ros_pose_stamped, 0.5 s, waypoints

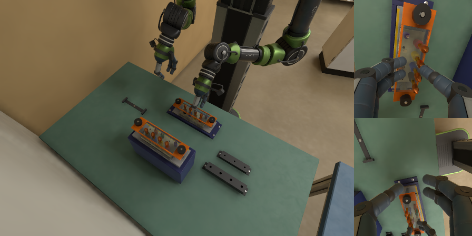R 358 -133 172, 0 0 -100, -99 13 0, 30, tips 0 -24 146, 12 23 146, -12 23 147. L 394 58 105, 22 1 -98, 97 6 22, 20, tips 0 19 145, 12 -18 146, -12 -18 147. Base. Camera 825 255 763, -43 -31 -85, -56 83 -2
right_pose: {position: {x: 0.3579, y: -0.1330, z: 0.1719}, orientation: {x: 0.658, y: -0.753, z: -0.001, w: 0.002}}
right_gripper: {position: 0.0300}
right_thumb: {thumb_x: 0.0000, thumb_y: -0.0239, thumb_z: 0.1456}
right_index: {index_x: 0.0115, index_y: 0.0234, index_z: 0.1462}
right_middle: {middle_x: -0.0115, middle_y: 0.0230, middle_z: 0.1468}
left_pose: {position: {x: 0.3937, y: 0.0580, z: 0.1050}, orientation: {x: 0.681, y: 0.724, z: 0.078, w: 0.077}}
left_gripper: {position: 0.0203}
left_thumb: {thumb_x: 0.0000, thumb_y: 0.0190, thumb_z: 0.1446}
left_index: {index_x: 0.0115, index_y: -0.0185, index_z: 0.1464}
left_middle: {middle_x: -0.0115, middle_y: -0.0184, middle_z: 0.1468}
base: {forward: 0.0000, left: 0.0000, turn_left: 0.000}

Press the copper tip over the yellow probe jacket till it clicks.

right_pose: {position: {x: 0.3592, y: -0.1326, z: 0.1716}, orientation: {x: 0.658, y: -0.753, z: -0.001, w: 0.002}}
right_gripper: {position: 0.0302}
right_thumb: {thumb_x: 0.0000, thumb_y: -0.0239, thumb_z: 0.1455}
right_index: {index_x: 0.0115, index_y: 0.0239, index_z: 0.1462}
right_middle: {middle_x: -0.0115, middle_y: 0.0237, middle_z: 0.1468}
left_pose: {position: {x: 0.3933, y: 0.0415, z: 0.1162}, orientation: {x: 0.682, y: 0.724, z: 0.072, w: 0.068}}
left_gripper: {position: 0.0209}
left_thumb: {thumb_x: 0.0000, thumb_y: 0.0194, thumb_z: 0.1469}
left_index: {index_x: 0.0115, index_y: -0.0187, index_z: 0.1464}
left_middle: {middle_x: -0.0115, middle_y: -0.0182, middle_z: 0.1468}
